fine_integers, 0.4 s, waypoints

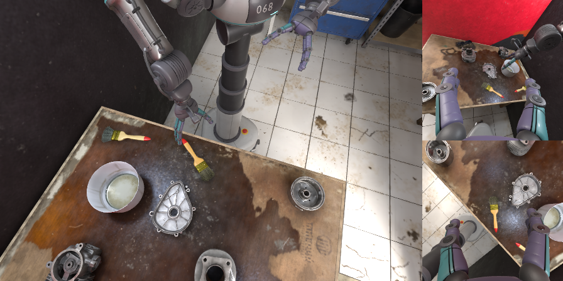R 310 -307 320, 34 5 -94, 14 -99 0, 83, tips 0 -50 96, 8 49 97, -8 49 97. L 293 -69 456, 40 -82 -40, -81 -52 25, 83, tips 0 50 96, 8 -49 97, -8 -49 97. Camera 556 -371 796, -38 17 -91, 44 90 -1
31049,-30707,31964,-30591,-2158,-5397,8320,0,-4985,9609,760,4901,9686,-760,4901,9686,29339,-6876,45566,19768,-8767,10862,8320,0,5004,9598,760,-4936,9670,-760,-4936,9670

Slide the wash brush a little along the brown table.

31076,-30744,21978,-30588,-2147,-5400,8320,0,-4982,9610,760,4898,9687,-760,4898,9687,29321,-6875,35658,19766,-8771,10868,8320,0,5004,9598,760,-4936,9670,-760,-4936,9670
